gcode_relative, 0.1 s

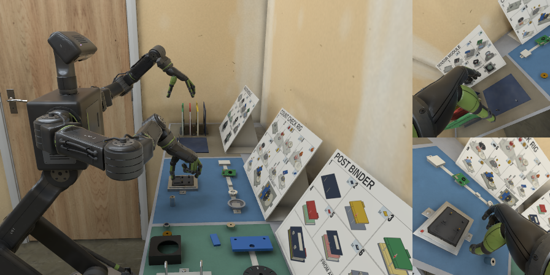R 437 -111 66, -1 0 -100, 100 2 -1, 47, tips 15 2 124, 15 85 119, 6 43 74, -10 40 66, -22 40 59. L 412 384 264, 1 0 -100, -100 0 -1, 96, tips 15 12 123, 21 -106 124, 4 -106 125, -13 -107 122, -28 -104 102. Base. Camera 446 -1166 565, 6 95 -32, 100 -6 1

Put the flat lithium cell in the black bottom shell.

T1 G91 G1 X5.1 Y-18.2 Z0.2 A0.0 B0.0 C0.4 S31.2
T1 M100 (thumb) 0.0 5.5 -8.4
T1 M100 (index) 0.3 -2.2 -0.2
